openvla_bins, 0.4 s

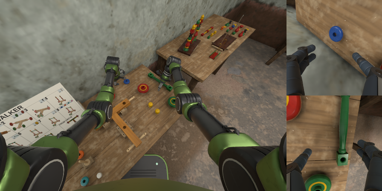R 166 -96 977, 2 32 95, 59 -77 25, 109, tips 0 -64 145, 12 62 147, -12 62 147. L -193 -144 976, 12 2 99, -38 92 3, 88, tips 0 53 145, 12 -52 147, -12 -52 147. Base. Head 0 57. Camera 840, 0 -54 -84

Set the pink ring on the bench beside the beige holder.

131 134 124 130 132 140 222 128 128 128 128 128 128 128 128 128 123 133 126 130 133 142 138 128 118 128 128 138 128 128 138 128 128 128 128 128 128
